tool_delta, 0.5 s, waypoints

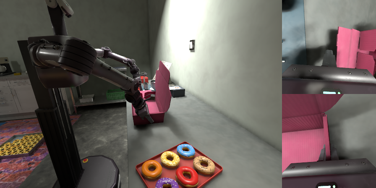R 37 403 715, 45 86 23, 7 22 -97, 9. L -13 354 1142, 27 86 -44, 3 -46 -89, 0. Base. Camera 431, -2 31 95, 100 6 0

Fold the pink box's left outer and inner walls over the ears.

R498498504492504496491 L501522510497503501502 B500500500
